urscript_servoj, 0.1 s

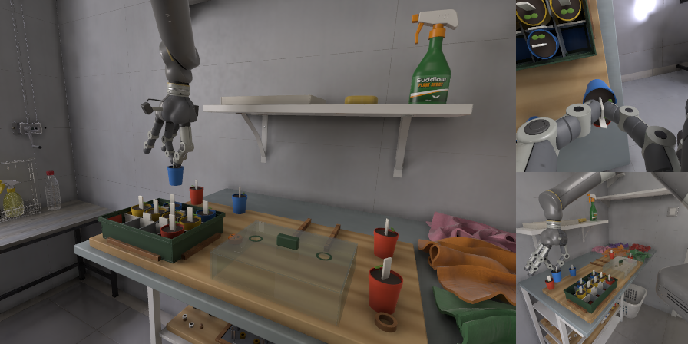R joints -19 42 47 89 -45 66 -63, 423 503 183, -6 14 -99, -42 89 15, 0, tips 0 -12 175, 30 108 170, 0 9 177, -30 110 169. Torso joints 752. Base. Camera 326 -269 294, 42 89 -19, 91 -42 3
servoj([-0.3333, 0.7388, 0.8150, 1.5591, -0.7837, 1.1525, -1.0926])
rq_move(255)
set_thumb([0.000, -0.012, 0.175])
set_index([0.030, 0.108, 0.170])
set_middle([0.000, 0.009, 0.177])
set_ring([-0.030, 0.110, 0.169])
set_torso([0.752])
set_base([0.000, 0.000, 0.0000])

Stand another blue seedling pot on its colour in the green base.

servoj([-0.3521, 0.6321, 0.7577, 1.6761, -0.7124, 1.0519, -0.7156])
set_thumb([0.000, -0.002, 0.171])
set_index([0.030, 0.109, 0.170])
set_middle([0.000, -0.007, 0.170])
set_ring([-0.030, 0.103, 0.173])
